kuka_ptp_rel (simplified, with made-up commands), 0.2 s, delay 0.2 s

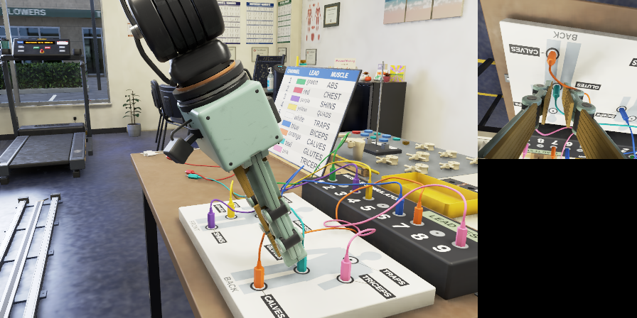R joints 52 54 95 54 25 -100, 694 -653 856, 43 0 -90, 0 100 0, 21. Torso joints 164. Base. Camera 454 -1122 1117, 33 91 -25, 94 -34 0

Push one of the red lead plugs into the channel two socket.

PTP_REL {A1 -0.84, A2 -3.40, A3 3.30, A4 -2.95, A5 -0.38, A6 3.99}
